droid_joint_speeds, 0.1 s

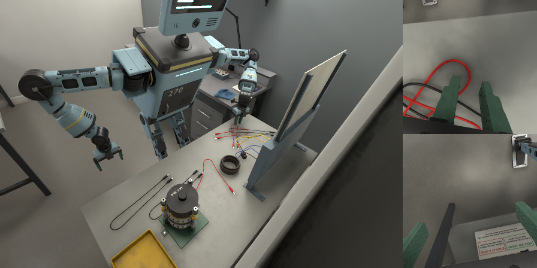R joints 86 108 -147 130 -164 32 -119, 30 -447 716, -1 2 -100, 0 100 2, 110. L joints 97 80 -116 130 59 -61 41, 289 359 780, 1 -1 -100, 32 95 -1, 25. Torso joints 445. Base. Camera 811 -597 1563, -50 56 -66, 69 72 9

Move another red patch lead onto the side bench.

[0.00, 0.00, 0.00, 0.00, 0.00, 0.00, 0.00, 0.00, -0.06, -0.05, -0.02, -0.03, -0.06, 0.04, 0.06, 0.77, 0.000, 0.000, 0.000, 0.00]
